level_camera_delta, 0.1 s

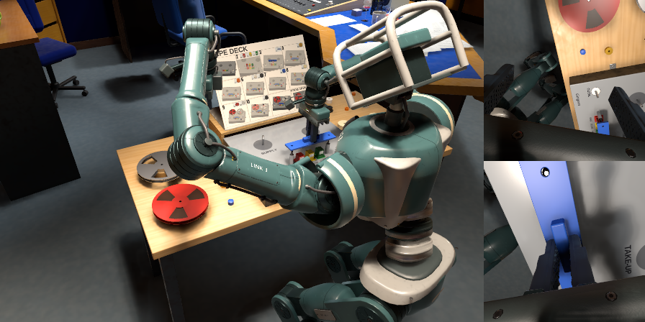R 221 678 1069, 0 100 0, -42 0 91, 13. L -99 465 838, 0 100 0, 0 0 100, 110. Base. Camera 838, -1 59 81, 100 2 0

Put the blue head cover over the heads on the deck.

R501510499500500500487 L500500500 B500500500
